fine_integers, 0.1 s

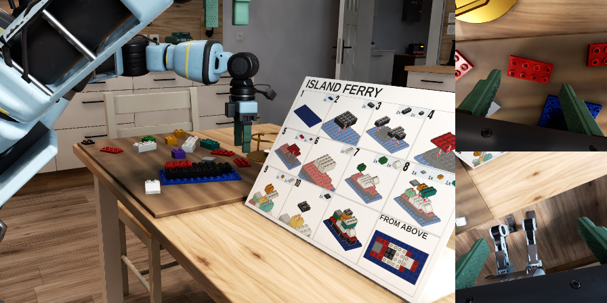R 419 -199 371, 0 0 -100, 0 -100 0, 110. L 632 243 67, -1 -1 -100, -12 -99 1, 72. Base. Camera 190 -823 341, 34 91 -25, 94 -35 0
41940,-19895,37074,-31414,8,4,11000,63245,24321,6660,31268,-1925,-137,7159,0,0,0

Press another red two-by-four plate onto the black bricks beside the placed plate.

41939,-19854,37070,-31412,7,-1,11000,63491,24280,5981,31307,-1936,6,7159,-6,-1,0
